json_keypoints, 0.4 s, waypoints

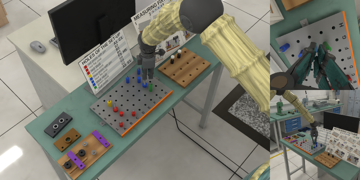R 841 -275 103, 0 0 -100, -84 54 0, 6. Camera 136 357 1212, 48 -38 -79, -64 -77 -3
{"arm": {"points": [840.8, -274.9, 222.9, 852.4, -281.6, 102.9, 830.1, -267.5, 102.9]}}

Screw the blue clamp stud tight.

{"arm": {"points": [838.1, -270.5, 220.5, 844.5, -278.9, 100.6, 832.1, -262.7, 100.5]}}
